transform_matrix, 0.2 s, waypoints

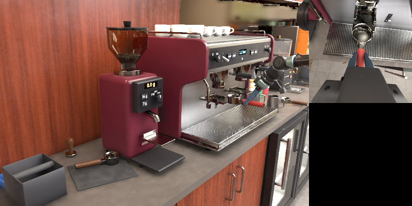R 399 -345 219, 57 1 -82, 1 -100 0, 23. Camera -153 941 586, 64 -71 -27, -74 -67 0
matrix: 0.821 0.012 0.570 0.399 0.011 -1.000 0.006 -0.345 0.570 0.002 -0.822 0.219; gripper: 0.023

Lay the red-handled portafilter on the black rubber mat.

matrix: 0.811 0.140 0.567 0.385 0.114 -0.990 0.082 -0.300 0.573 -0.001 -0.819 0.221; gripper: 0.000
